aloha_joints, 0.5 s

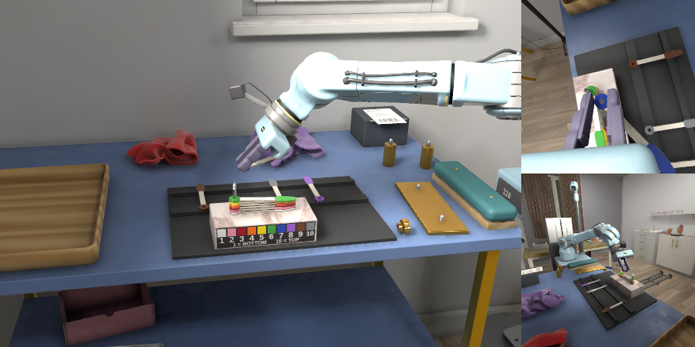R joints -38 72 -78 67 -76 -56 -17, 825 99 143, 68 -3 -74, -4 -100 0, 19. Torso joints 439. Camera 960 1059 547, -16 -90 -41, -99 17 1
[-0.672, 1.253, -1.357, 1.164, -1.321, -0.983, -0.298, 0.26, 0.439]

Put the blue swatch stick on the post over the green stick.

[-0.721, 1.353, -1.505, 1.015, -1.611, -1.039, 0.417, 0.18, 0.439]
